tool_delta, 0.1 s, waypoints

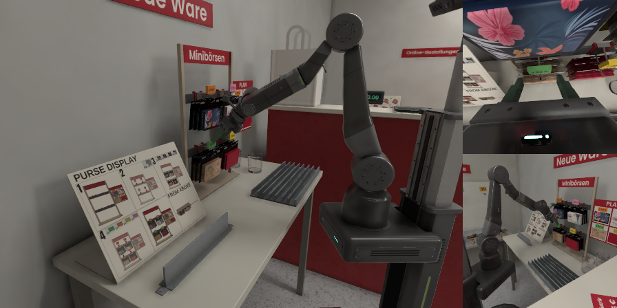R -51 257 1096, -58 75 32, 49 0 87, 69. Base. Camera 524, 0 29 96, 100 -1 0

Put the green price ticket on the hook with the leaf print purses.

R461501432501500499540 B500500500
